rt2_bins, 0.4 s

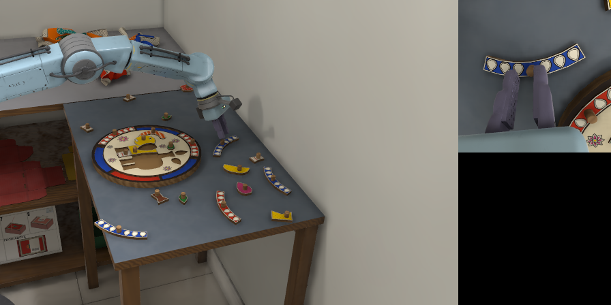R 830 -29 46, 29 -31 -90, -73 -69 0, 18. Base. Camera 292 -1278 831, 35 77 -53, 92 -38 6

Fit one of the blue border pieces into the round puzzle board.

0 128 128 116 128 128 128 192 128 128 128
